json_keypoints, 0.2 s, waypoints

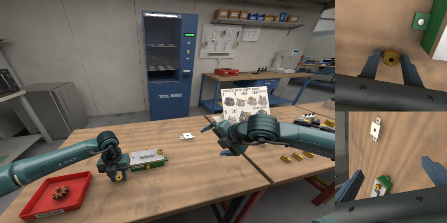R 435 -285 170, 63 14 -77, -62 -51 -60, 110. L 457 127 18, -1 0 -100, -10 -100 0, 40. Base. Camera 119 -19 506, 87 -19 -46, -21 -98 0
{"right": {"points": [359.3, -302.1, 262.0, 474.9, -252.6, 209.1, 394.3, -318.4, 131.1]}, "left": {"points": [458.9, 126.8, 137.6, 454.4, 96.8, 17.7, 460.4, 156.5, 17.5]}, "base": [0.0, 0.0, 0.000]}

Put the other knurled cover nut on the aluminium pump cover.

{"right": {"points": [359.3, -302.1, 261.9, 474.9, -252.6, 208.9, 394.3, -318.3, 131.0]}, "left": {"points": [458.9, 127.0, 137.8, 456.4, 116.8, 17.9, 458.4, 136.7, 17.8]}, "base": [-0.2, 0.0, 0.000]}
